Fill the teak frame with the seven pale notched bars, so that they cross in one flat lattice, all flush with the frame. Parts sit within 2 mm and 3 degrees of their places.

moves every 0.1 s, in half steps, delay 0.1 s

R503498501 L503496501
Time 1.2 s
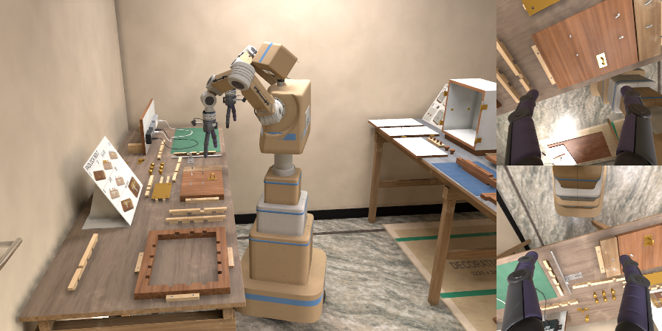C520 R479651823500600500477500403126t500426646i500574647e505571872 L458660735500600500523500597126t500575646i500426647e496570700

R503494503 L503492501
R503480503e487500499 L503480501e501476508
R503464503e480492500 L503464503e503454512
R503452501e483480497 L503450503e505444511
R504446500e490474493 L503444503e509444509
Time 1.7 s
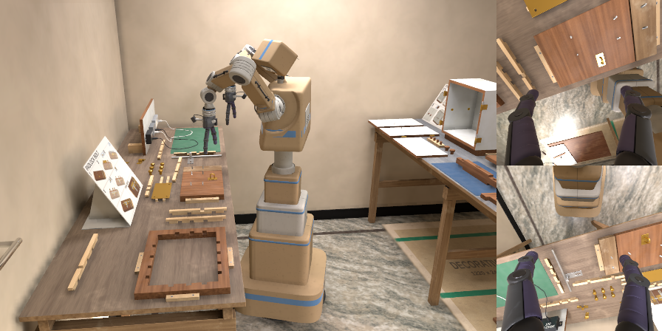C520 R479644823500600500477500403126t500426646i500574647e503569872 L458654735500600500523500597126t500575646i500426647e498562701

R504448500e492470493 L503448501e506448508
R503454503e495468494 L503454501e501452506
R501458502e497466497 L503458501e498456505
R503458501e500462496 L503456501e498456505
R505458502e501460497 L503456503e498454505
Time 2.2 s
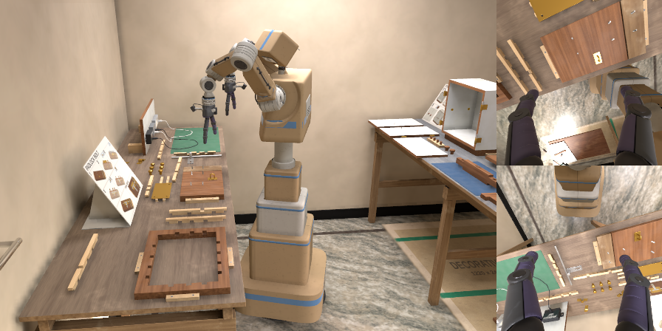C520 R479632822500600500477500403126t500426646i500574647e502559871 L458641735500600500523500597126t500575646i500426647e499549703

R503460503e499460498 L503458503e498456505
R503468503e496466500 L503468501e494458505
R503482501e495480498 L503482501e494474505
hold
hold
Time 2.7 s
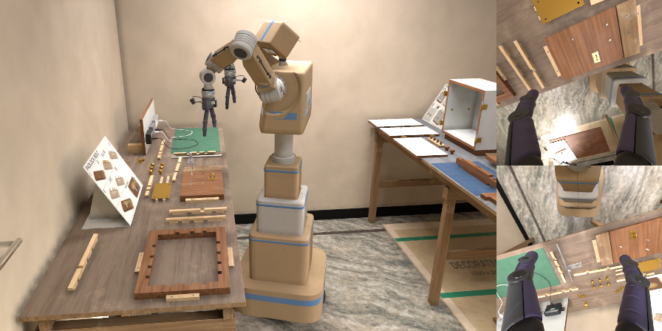C520 R479626822500600500477500403126t500426646i500574647e501553871 L458636735500600500523500597126t500575646i500426647e499541704

hold
hold
R509500516t500503500i500497500e502494514
R514506531500502500500t500512500i500488500e504488533
R523512556500506500500e508484558
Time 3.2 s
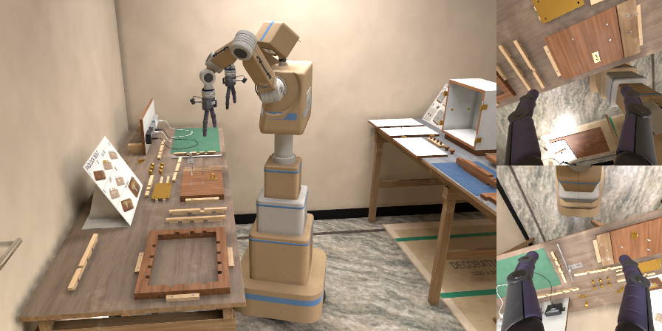C520 R480627825500600500476500403122t500430646i500569647e502551875 L458635735500600500523500597126t500575646i500426647e499541704

R531518578500508500500t500510499i500489499e518478579
R539522596500510500500t500507500i500490500e527478593
R543524601500510500500t500506500i500489500e524490597
R542524597499510498500t500505500i500488500e519506595 L503496501
R536520585499508498500t500506500i500489500
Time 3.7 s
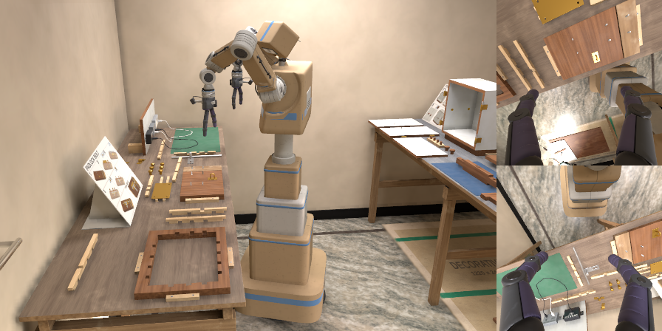C520 R489633849499600499468499405091t500444646i500551647e507548900 L458635735500600500523500597126t500575646i500426647e499541704

R526514563502506499500t500507500i500489500
R518508540502504499500t500508500i500488500
R510502517t500508500i500488500
Rt500508500i500488500
R503498501t500508500i500488500
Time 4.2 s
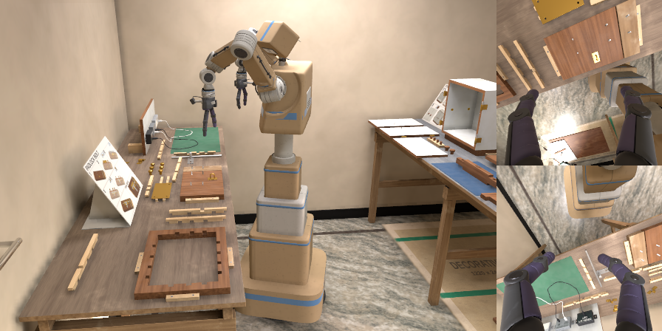C520 R493636858500600500465500406062t500455646i500534647e510550909 L458635735500600500523500597126t500575646i500426647e499541704

Rt500508500i500490500
Rt500511500i500494500
Rt500512500i500496500
R503496503t500512500
R506496504t500503499i500492498
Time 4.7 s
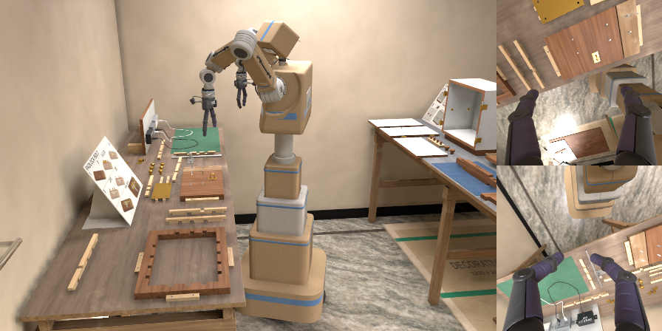C520 R493636858500600500465500406036t500471646i500524647e510550909 L458635735500600500523500597126t500575646i500426647e499541704

Rt500511496i500480493
Rt500502500i500501500
hold
hold
B500502503
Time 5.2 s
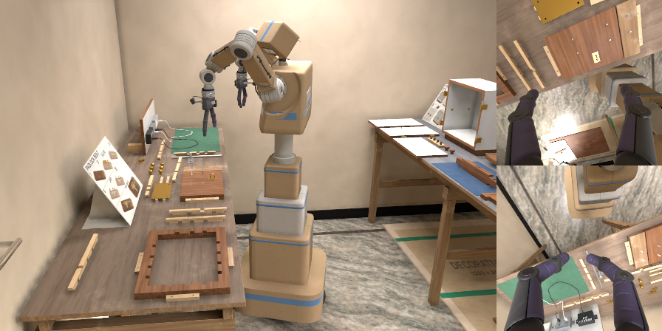C520 R494636859500600500465500406030t500475646i500522646e510550909 L458635735500600500523500597126t500575646i500426647e499541704

B499508513
B497517527
B495526541
B493534553
B492540563
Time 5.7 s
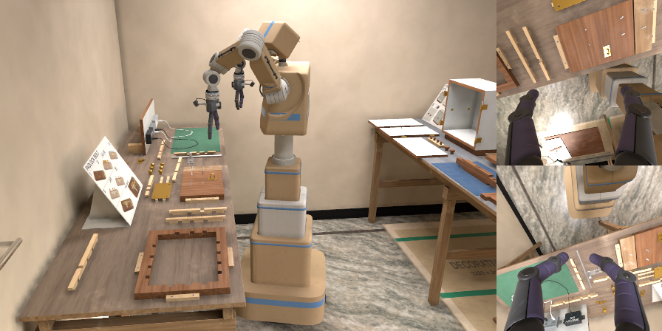C520 R488636842500600500476500403032t500475646i500524646e499550892 L467635715500600500512500599126t500575646i500426647e512541687

B491544569
B490547574
B490547575
B490547574
B491544569
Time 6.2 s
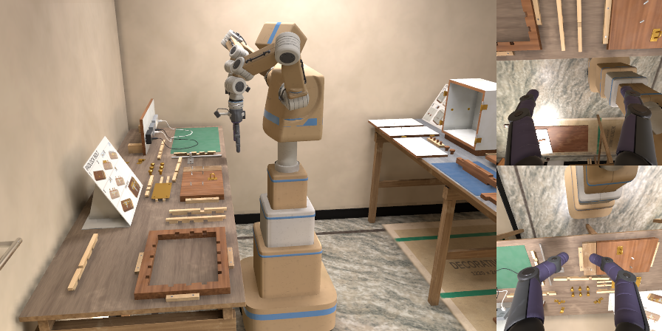C520 R483636799500600500503500400032t500475646i500524646e480550852 L496635671500600500485500599126t500575646i500426647e547541657

B492539561
B493533552
R501498506 B495525539
B497517525
B499507511
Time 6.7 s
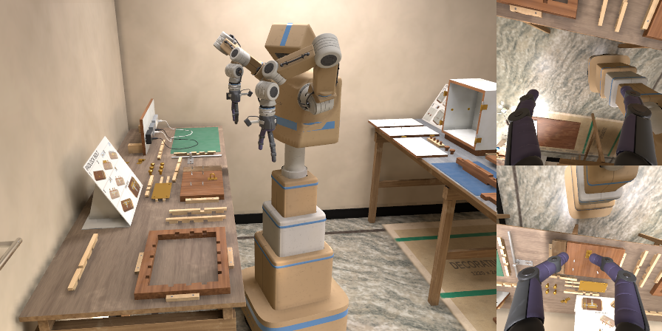C520 R486635772500600500520500402032t500475646i500524646e474550824 L521635648500600500469500595126t500575646i500426647e572541644

hold
hold
hold
hold
R497502508
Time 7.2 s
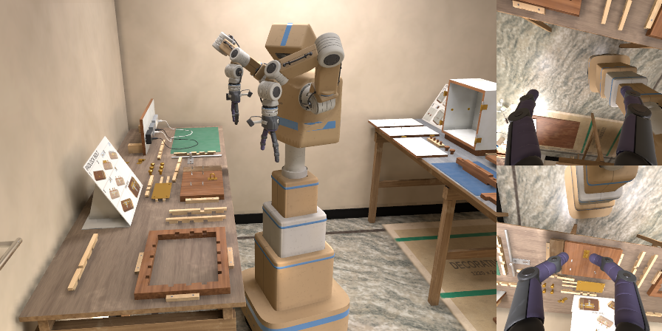C520 R486635772500600500520500402032t500475646i500524646e474550823 L521635648500600500468500595126t500575646i500426647e573541643

R487510524
R475522546500502500500
R463532563
R453540576500502500500
R450544580500502500500e494530573
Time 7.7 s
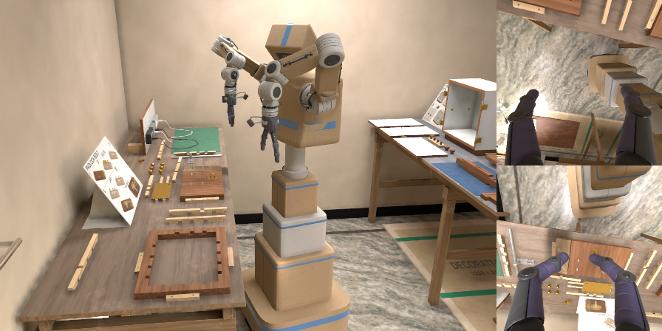C520 R478643784500600500519500402032t500475646i500524646e470557836 L521635648500600500468500595126t500575646i500426647e573541643

R449544582501504502500e504522573
R448544583e504530573
R448544583501502502500e503542571
R448544583501502502500e506546567
R448544583501504502500e510544561
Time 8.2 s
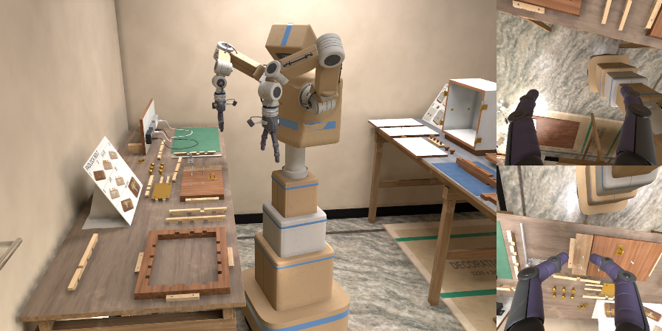C520 R464655805501600499517499401032t500475646i500524646e471566855 L521635648500600500468500595126t500575646i500426647e573541643

R446546584
R447544581501502502500
R448544583501504502500
R449542580
R447544581502504504500
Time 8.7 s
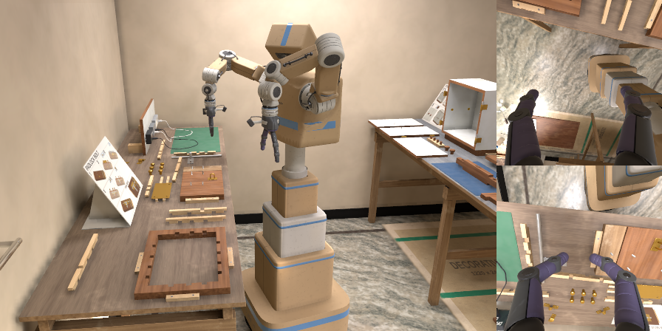C520 R450668827501600499514499401032t500475646i500524646e476578869 L521635648500600500468500595126t500575646i500426647e573541643

R447544581
R446544579
R445544582501502502500e499536507
R446542579501504502500e494540501
R446542579e489540494
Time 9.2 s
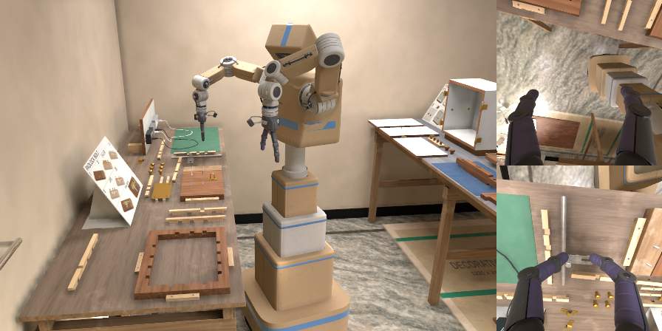C520 R435681850501600500511499401032t500475646i500524646e477587873 L521635649500600500468500595126t500575646i500426647e573541643

R447542577502504504500e483536486
R451540571e479538477
R457538561
R473532537
R487524510
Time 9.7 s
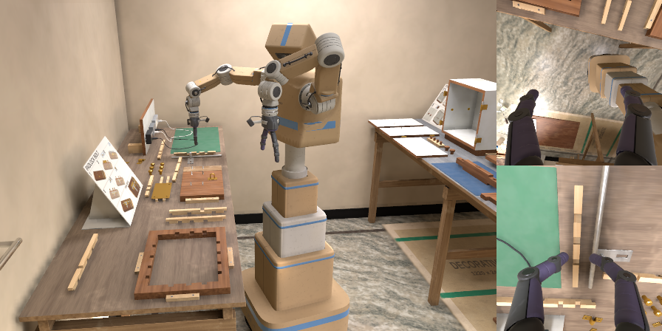C520 R424692867501600500510500400032t500475646i500524646e472596868 L521635649500600500468500595126t500575646i500426647e573541643

R497512499
hold
hold
R501496497
hold
hold
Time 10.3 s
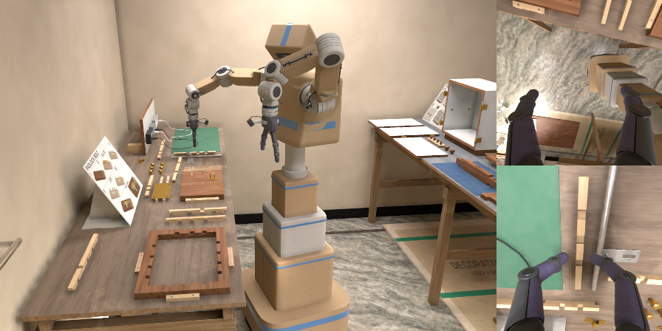C520 R423694867500600500510500400032t500475646i500524646e472598867 L521635649500600500468500595126t500575646i500426647e573541643

R503496497
R501496493
R501496493
hold
R504496498
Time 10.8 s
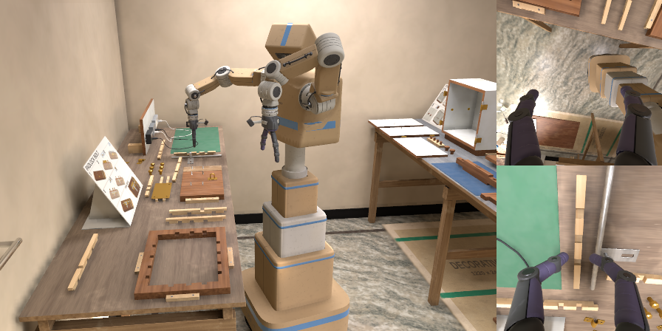C520 R423694866500600500510500400032t500475646i500524646e471598867 L521635649500600500468500595126t500575646i500426647e573541643

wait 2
R504502498500502500500
R503510501
R503522501
R503536503
R503542501
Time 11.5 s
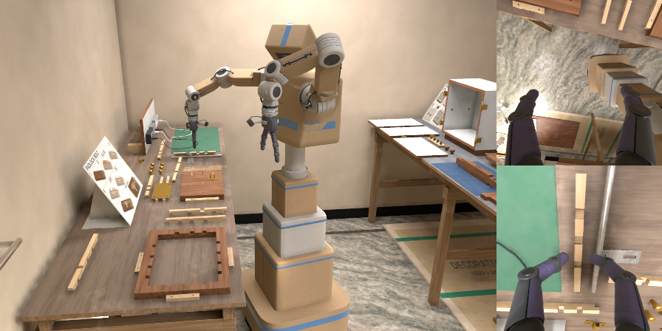C520 R423698867500600500509500400032t500475646i500524646e471601865 L521635649500600500468500595126t500575646i500426647e573541643

R503540501
R502530499
R502522499
R504512498
R504502498
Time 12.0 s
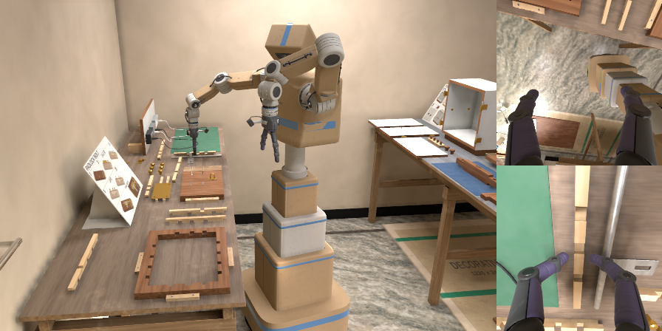C520 R423708867500600500509500400032t500475646i500524646e469607862 L521635649500600500468500595126t500575646i500426647e573541643

hold
hold
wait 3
R503496501
hold
hold
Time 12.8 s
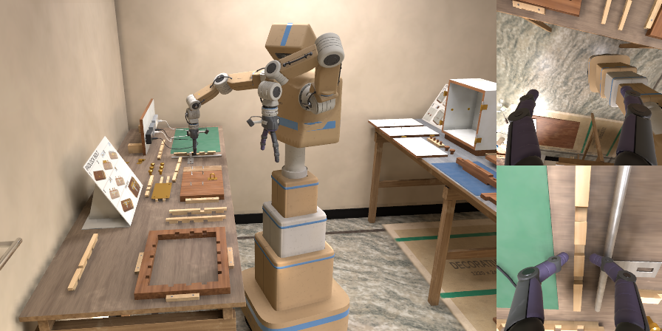C520 R423708867500600500509500400032t500475646i500524646e469607862 L521635649500600500468500595126t500575646i500426647e573541643

Rt500501500i500499500
Rt500505500i500495500
hold
Rt500505500i500495500
Rt500505500i500495500
Rt500505500i500495500
Rt500505500i500495500
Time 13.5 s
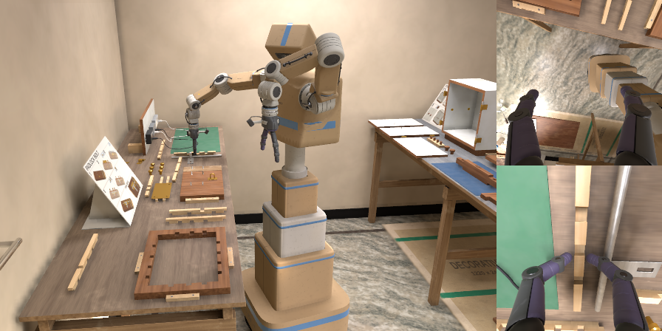C520 R423708867500600500509500400018t500482646i500517647e469607862 L521635649500600500468500595126t500575646i500426647e573541643

Rt500505500i500495500
Rt500501500i500499500
Rt500513494i500481491
Rt500524486i500465478
Rt500531480i500456468
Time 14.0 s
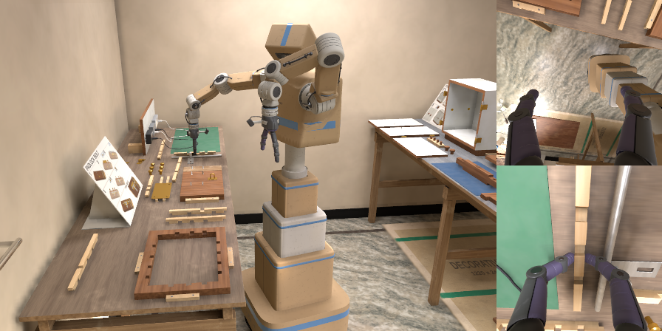C520 R423708867500600500509500400010t500487645i500513646e469607862 L521635649500600500468500595126t500575646i500426647e573541643

Ri500457470
Rt500529482i500457470
hold
hold
R504482498
R504466498498502501500
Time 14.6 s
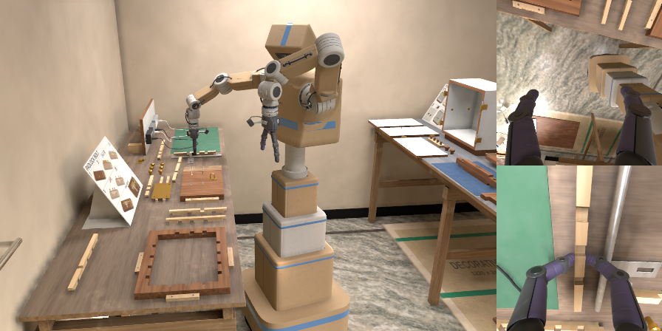C520 R423708867500600500509500400009t500488644i500513646e470606863 L521635649500600500468500595126t500575646i500426647e573541643

R506438493
R509420481500506500500
R516422449500516500500
R524442417499524498500
R526464398499528498500e489478490 L502498499
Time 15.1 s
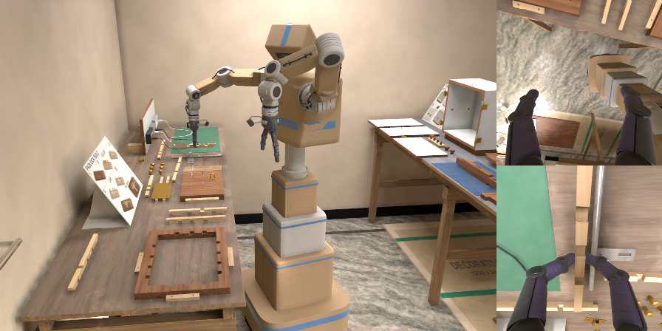C520 R425692860499600500500500400009t500488644i500513646e473596869 L521635649500600500468500595126t500575646i500426647e573541643

R529482390499530498500
R530490386499532498500
R530496388499532498500
R529496395499530498500
R527496409499526498500
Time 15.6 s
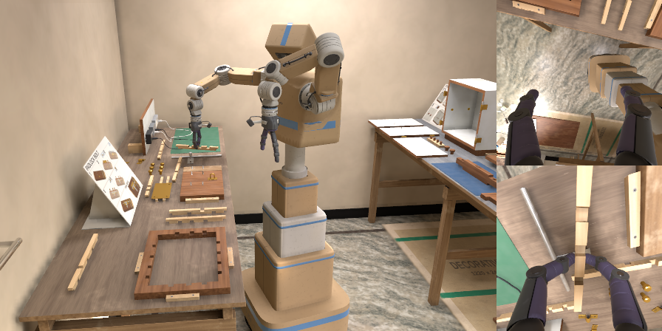C520 R432689831500600500473500404009t500488644i500513646e468596861 L521635649500600500468500595126t500575646i500426647e573541643

R520496432498520501500
R512498459498512501500
R509498481497506499500
hold
hold
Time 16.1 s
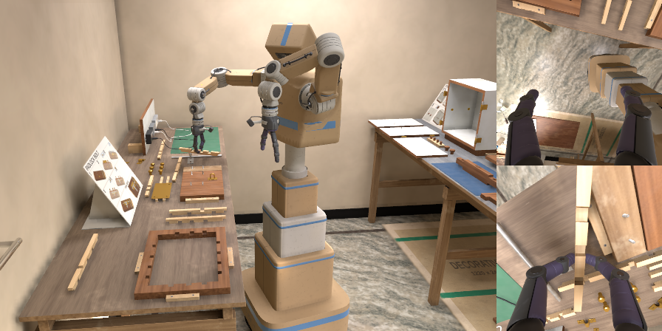C520 R435689817500600500460500408009t500488644i500513646e465597856 L521635648500600500468500595126t500575646i500426647e573541643

R500496500
hold
B500501502
B504503509
B511508522
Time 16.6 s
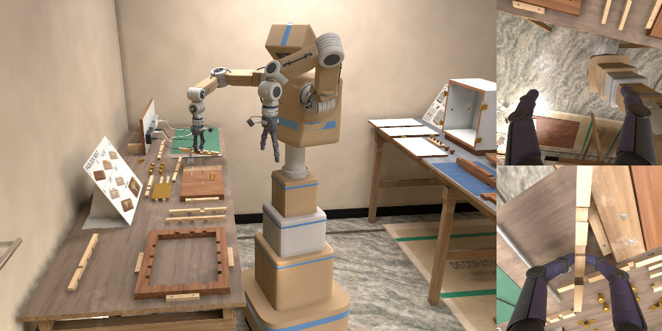C520 R435689817500600499461499408009t500488644i500513646e464597854 L522635648500600500468500595126t500575646i500426647e574541643

Rt500528484i500456469 B519514537
B525519551
B531523562
R504496498 B533525567
R505496502501500502500 B534527571
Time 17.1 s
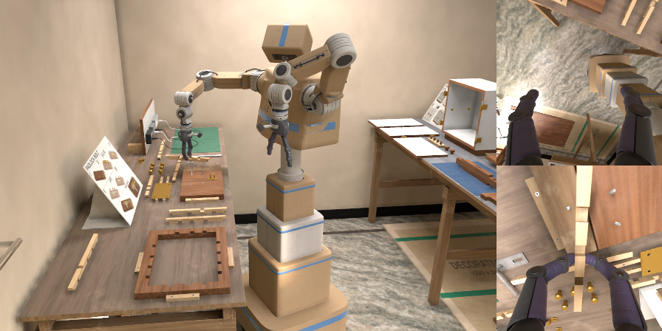C520 R418689781500600499477499403009t500488645i500513646e438597820 L533635630500600500452500588126t500575646i500426647e587541633

B534527571
B531523563
B527520554
B520515541
B514510527
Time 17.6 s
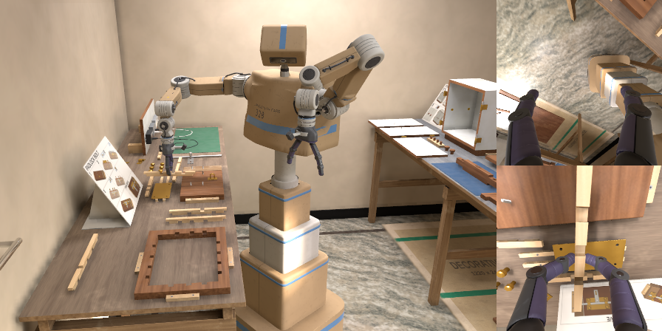C520 R407689731500600500500500400009t500488645i500513646e419597776 L553635610500600500433500574126t500575646i500426647e605541626

B506504512
R499498507 B505503511
B510507521
B516512535
B522516548
